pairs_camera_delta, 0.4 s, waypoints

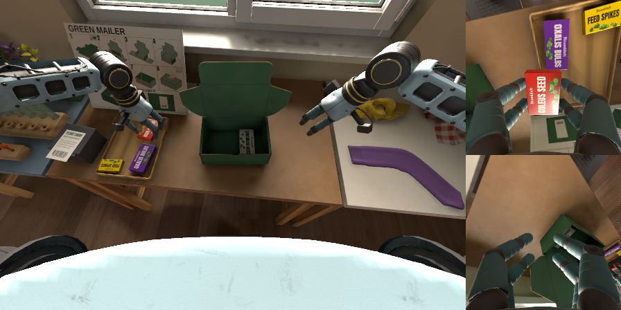R 229 -89 546, -29 34 89, -81 42 -42, 30, tips 19 -23 131, 19 23 131, -19 23 131, -19 -22 131. L -277 -86 626, -1 46 89, -96 -25 13, 45, tips 19 30 131, 19 -31 131, -19 -31 131, -19 31 131. Base. Head 0 62. Camera 1412, 0 -47 -88

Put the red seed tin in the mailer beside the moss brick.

R: position x=+1 y=+0 z=+0 grip=-1 index index_x=+0 index_y=+0 index_z=+0 middle middle_x=+0 middle_y=-1 middle_z=+0 ring ring_x=+0 ring_y=+1 ring_z=+0 | L: position x=+183 y=+2 z=+5 rotation rx=-0.4 ry=-6.0 rz=-11.7 grip=-15 thumb thumb_x=+0 thumb_y=-7 thumb_z=-1 index index_x=+0 index_y=+12 index_z=-2 middle middle_x=+0 middle_y=+11 middle_z=-2 ring ring_x=+0 ring_y=-11 ring_z=-2 | base forward=+0 left=+0 turn_left=+0.0 | head pan=-0.1 tilt=-0.1
